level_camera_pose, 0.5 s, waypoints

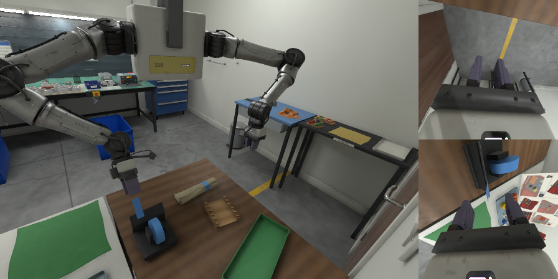R -230 494 489, 38 79 -48, 49 -61 -62, 62. L 235 435 760, 0 100 0, -59 0 81, 25. Base. Camera 644, 4 48 87, 100 -8 0
R442623372538579452549439438062 L559609440500600500441500581025 B500500500

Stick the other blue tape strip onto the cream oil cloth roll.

R445629369538579452549439438024
